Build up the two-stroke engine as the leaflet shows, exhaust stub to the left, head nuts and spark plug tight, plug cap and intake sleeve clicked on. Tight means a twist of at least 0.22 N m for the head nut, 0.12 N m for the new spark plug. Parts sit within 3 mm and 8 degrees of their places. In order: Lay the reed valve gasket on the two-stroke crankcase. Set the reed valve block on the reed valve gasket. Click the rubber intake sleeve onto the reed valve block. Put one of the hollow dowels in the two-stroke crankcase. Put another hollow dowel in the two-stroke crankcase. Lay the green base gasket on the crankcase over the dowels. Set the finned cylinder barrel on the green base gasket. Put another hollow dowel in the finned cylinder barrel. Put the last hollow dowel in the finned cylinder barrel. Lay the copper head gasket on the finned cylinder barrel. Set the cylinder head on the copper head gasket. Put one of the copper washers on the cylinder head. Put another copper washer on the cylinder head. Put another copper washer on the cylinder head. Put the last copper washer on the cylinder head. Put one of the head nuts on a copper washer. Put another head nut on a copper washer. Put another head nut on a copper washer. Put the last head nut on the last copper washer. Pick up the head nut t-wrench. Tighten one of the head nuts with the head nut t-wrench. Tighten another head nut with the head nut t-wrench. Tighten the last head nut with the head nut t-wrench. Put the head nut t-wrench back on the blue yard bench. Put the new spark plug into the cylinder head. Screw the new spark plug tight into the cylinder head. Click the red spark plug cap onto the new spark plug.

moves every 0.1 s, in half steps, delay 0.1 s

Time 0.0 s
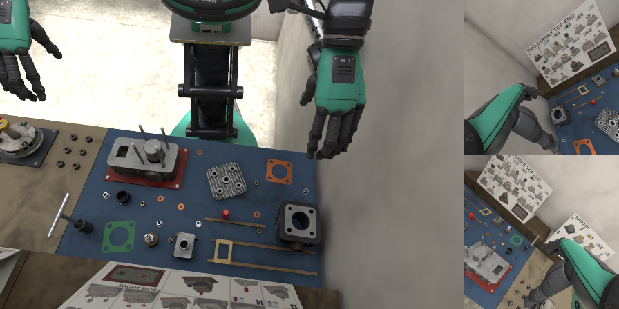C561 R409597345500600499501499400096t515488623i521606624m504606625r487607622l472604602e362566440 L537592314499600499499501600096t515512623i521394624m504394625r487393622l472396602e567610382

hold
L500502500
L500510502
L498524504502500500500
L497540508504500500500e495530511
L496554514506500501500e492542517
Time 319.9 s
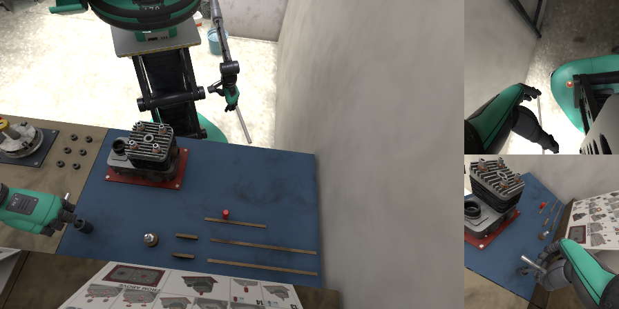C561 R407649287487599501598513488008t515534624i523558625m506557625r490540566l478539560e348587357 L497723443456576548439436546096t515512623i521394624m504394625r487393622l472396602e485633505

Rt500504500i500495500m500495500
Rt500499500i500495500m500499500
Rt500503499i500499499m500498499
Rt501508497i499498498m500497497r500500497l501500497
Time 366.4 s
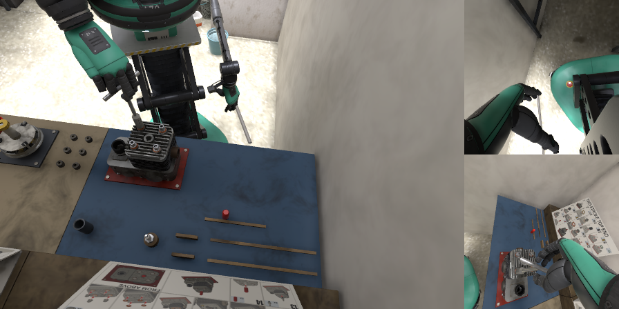C561 R444605345489599505574511434022t514528624i524565626m506565626r490540563l478539555e346562364 L497723443456576548439436546096t515512623i521394624m504394625r487393622l472396602e485633505

Rr500500502l501499503
R500492500r500500502
R500478500l500500502
R500468502500498500500r500500501
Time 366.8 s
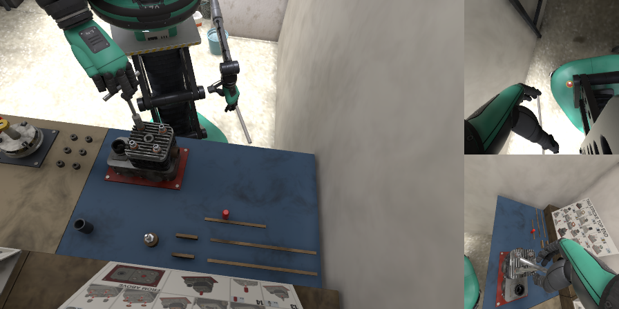C561 R444603345489599505574511434022t515528624i524565626m506565626r490541565l479538559e346561364 L497723443456576548439436546096t515512623i521394624m504394625r487393622l472396602e485633505

R498466502500494498500
R494472503500490498500t500505500i500493500m500494500
R489486507500484496500
R487496510499478494500t500505500i499493499m500494499
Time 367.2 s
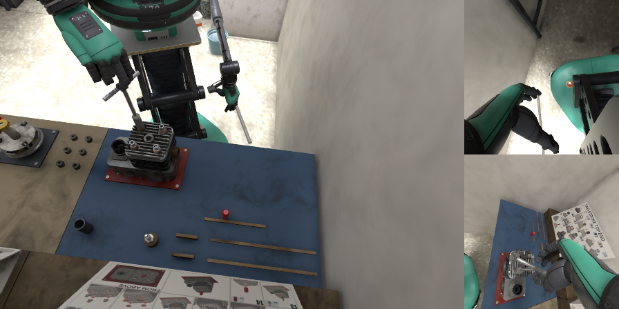C561 R443598346491599504579510439014t515532624i524560626m506561626r490541566l479539559e344562366 L497723443456576548439436546096t515512623i521394624m504394625r487393622l472396602e485633505

R484502514499472494500t500504500i499493499m500494499
R482502516499468494500t500504500i500494500m500494500
R480500516499466492500t500504500
R480500516499468492500t500504500i500496500m500495500
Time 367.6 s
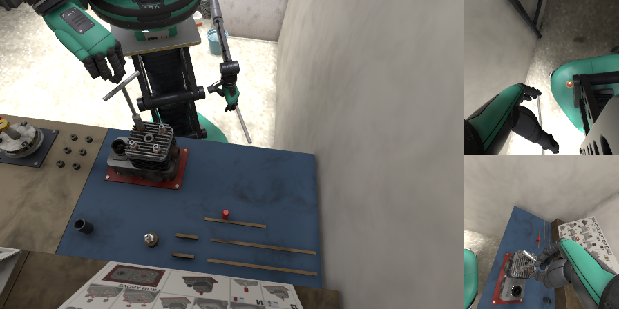C561 R439598349495600501591505458002t515537624i524553626m506554626r490541566l479539559e338567370 L497723443456576548439436546096t515512623i521394624m504394625r487393622l472396602e485633505

R482502516501470494500t500505500
R484504512501474494500t500505500
R489508509500480496500t500501499i500498499
R491516505500486496500t500506498i499496499m500497499r500500499l500501499
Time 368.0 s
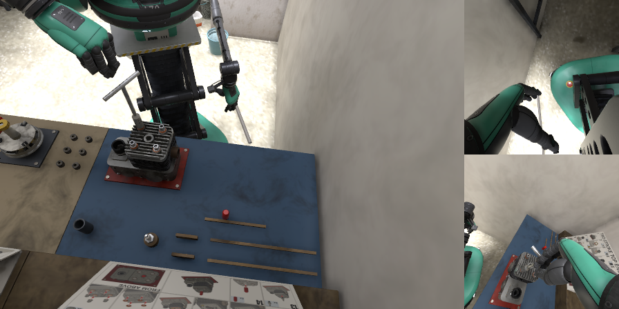C561 R436599352499600500597501476000t515541625i524551626m506551625r490541566l479539559e333572374 L497723443456576548439436546096t515512623i521394624m504394625r487393622l472396602e485633505

R496528503t501510496i498494498m500495497r500500497l501500497
R503530506500498500500t501509497i499496498m500496498l501501497
R516518516t500503499i500498499m500498499r500500497
R534506520r500500497l500500498e519480480
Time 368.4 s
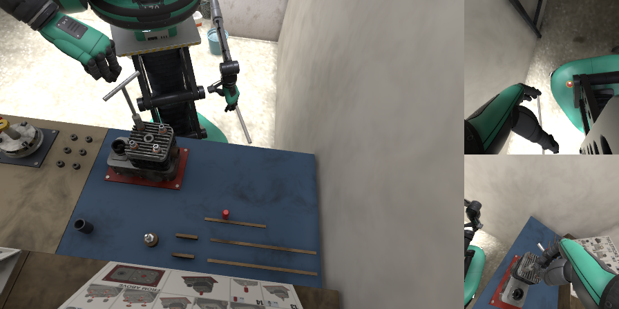C561 R437604353500600500598500480000t515542624i524550625m506550625r490541563l479540556e333574374 L497723443456576548439436546096t515512623i521394624m504394625r487393622l472396602e485633505

R556500519l500501498e537466462
R568498501i499498499r500501498e553464450
R570500472e561470447
R553502444e552482458
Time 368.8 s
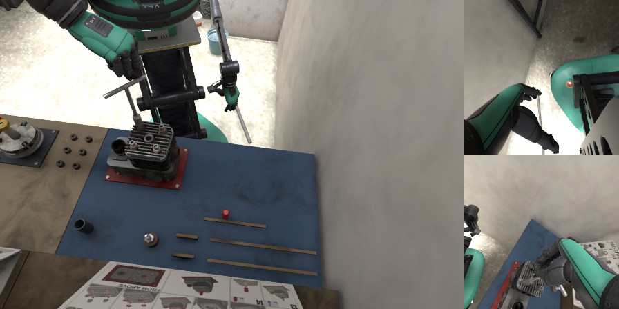C561 R450604353499600500598501480000t515541624i524550625m506549625r490541560l479540554e343567365 L497723443456576548439436546096t515512623i521394624m504394625r487393622l472396602e485633505

R524500424
R487500424
R451500437
R428498465
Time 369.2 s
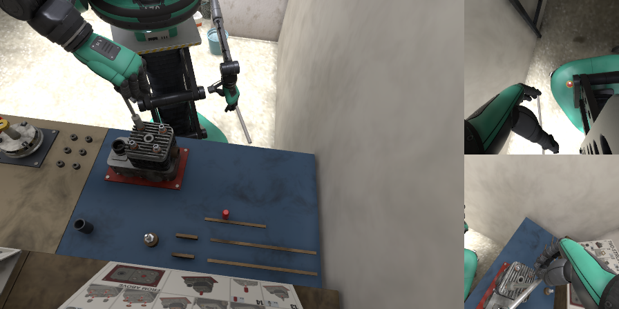C561 R449604338500600501598500480000t515541624i524550625m506550625r490541560l479541554e345568363 L497723443456576548439436546096t515512623i521394624m504394625r487393622l472396602e485633505

R419500502
R431500538
R456500565
R490498577
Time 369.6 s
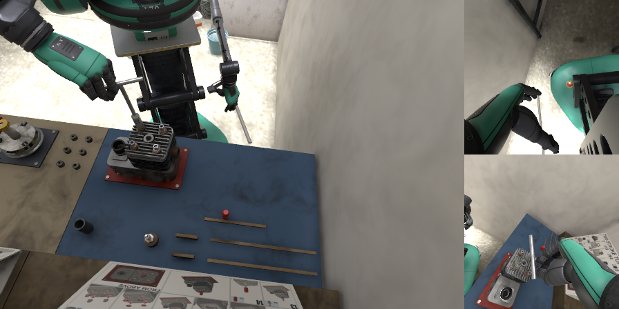C561 R435604344501600500598499479000t515541624i524550625m506550625r490541560l479541554e333574373 L497723443456576548439436546096t515512623i521394624m504394625r487393622l472396602e485633505

R527500574e502486500
R556500553e526470471
R576500522e551460448
R578502488
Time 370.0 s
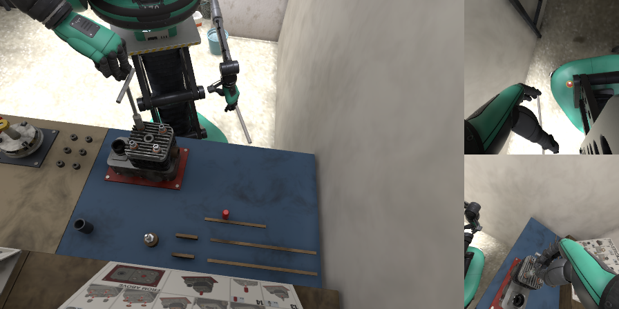C561 R444604355500600500598500479000t515541624i524550625m506549625r490541560l479541554e338569369 L497723443456576548438436546096t515512623i521394624m504394625r487393622l472396602e485633505

R564502454
R535502430
R498500421
R462500431
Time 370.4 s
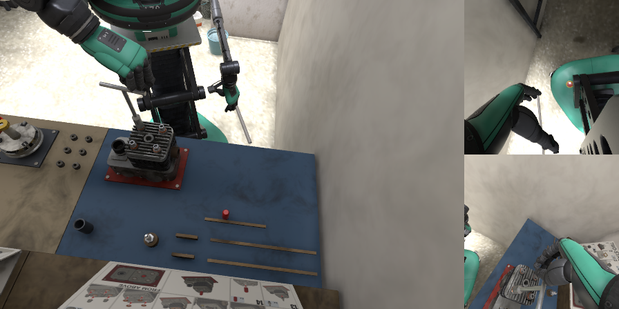C561 R453605343499600501598501480000t515541624i524550625m506550625r490541560l479541554e347567361 L498723443456576548439436546096t515512623i521394624m504394625r487393622l472396602e485633505

R433498455
R421498488t500507498i499496499m500497499
R426500527t501511496i498494498m499495497r500500499l500500499
R447500556r500501498l500501498
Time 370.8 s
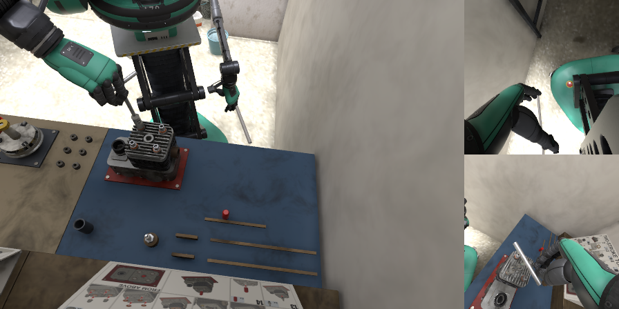C561 R438605339500600500598500479000t515542624i524550625m506550625r490541560l479541554e336573370 L497723443456576548439436546096t515512623i521394624m504394625r487393622l472396602e485633505

R478500576i498495498r500501497e469506540
R513500576t501509497m500496498l500501498
R549500563r499501498
R570500533l500500499
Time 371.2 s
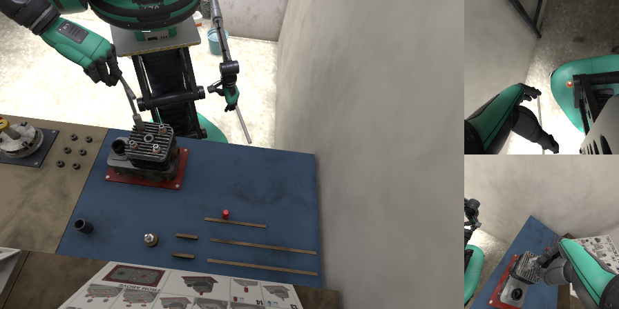C561 R439605354500600500598500479000t515542624i523550625m506549624r490543557l478542552e334572373 L497723443456576548438436546096t515512623i521394624m504394625r487393622l472396602e485633505

R581500498
R571500463
R544502435r500500499
R510500423t500502499i500498499m500499500r500501499l500501499e520496484
